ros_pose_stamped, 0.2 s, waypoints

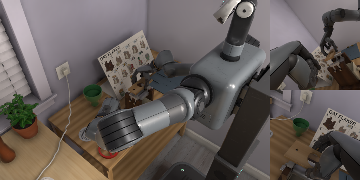R 461 12 211, -2 26 -97, 100 8 0, 53, tips 16 12 124, 27 81 125, 6 80 125, -13 42 57. L 390 247 260, 31 -57 -77, -38 67 -64, 0, tips 23 -44 80, 24 -48 124, 6 -44 75, -13 -40 67. Base. Camera -179 725 1090, 50 -52 -69, -72 -69 0
right_pose: {position: {x: 0.4610, y: 0.0118, z: 0.2108}, orientation: {x: -0.673, y: -0.729, z: -0.088, w: 0.095}}
right_gripper: {position: 0.0526}
right_thumb: {thumb_x: 0.0163, thumb_y: 0.0116, thumb_z: 0.1236}
right_index: {index_x: 0.0266, index_y: 0.0809, index_z: 0.1247}
right_middle: {middle_x: 0.0056, middle_y: 0.0805, middle_z: 0.1248}
right_ring: {ring_x: -0.0135, ring_y: 0.0420, ring_z: 0.0569}
left_pose: {position: {x: 0.3904, y: 0.2468, z: 0.2599}, orientation: {x: -0.237, y: 0.909, z: -0.332, w: 0.081}}
left_gripper: {position: 0.0000}
left_thumb: {thumb_x: 0.0233, thumb_y: -0.0442, thumb_z: 0.0803}
left_index: {index_x: 0.0235, index_y: -0.0478, index_z: 0.1240}
left_middle: {middle_x: 0.0056, middle_y: -0.0439, middle_z: 0.0748}
left_ring: {ring_x: -0.0131, ring_y: -0.0403, ring_z: 0.0668}
base: {forward: 0.0000, left: 0.0000, turn_left: 0.000}

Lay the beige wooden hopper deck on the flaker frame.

right_pose: {position: {x: 0.4611, y: 0.0118, z: 0.2016}, orientation: {x: -0.669, y: -0.732, z: -0.087, w: 0.091}}
right_gripper: {position: 0.0379}
right_thumb: {thumb_x: 0.0175, thumb_y: 0.0315, thumb_z: 0.1208}
right_index: {index_x: 0.0257, index_y: 0.0714, index_z: 0.1238}
right_middle: {middle_x: 0.0056, middle_y: 0.0689, middle_z: 0.1226}
right_ring: {ring_x: -0.0133, ring_y: 0.0413, ring_z: 0.0575}
left_pose: {position: {x: 0.3905, y: 0.2466, z: 0.2599}, orientation: {x: -0.237, y: 0.909, z: -0.332, w: 0.081}}
left_thumb: {thumb_x: 0.0233, thumb_y: -0.0447, thumb_z: 0.0800}
left_index: {index_x: 0.0236, index_y: -0.0469, index_z: 0.1238}
left_middle: {middle_x: 0.0056, middle_y: -0.0433, middle_z: 0.0751}
left_ring: {ring_x: -0.0130, ring_y: -0.0398, ring_z: 0.0663}
